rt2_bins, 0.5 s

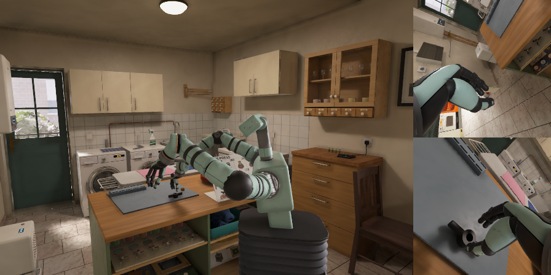R 639 -257 930, 0 1 -100, 73 -69 -1, 44, tips 13 11 105, 18 68 105, 3 68 105. L 497 379 1169, 20 30 -93, -85 53 -1, 15, tips 13 -26 105, 17 -54 105, 4 -53 105. Base. Camera 87 1262 1474, 21 -97 -12, -98 -21 -1

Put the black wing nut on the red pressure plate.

0 127 126 95 128 128 128 111 128 127 128 128 129 128 128 129 128 128 128 128 128 128 128 208 128 128 128 128 128 128 128 128 128 128 128 128
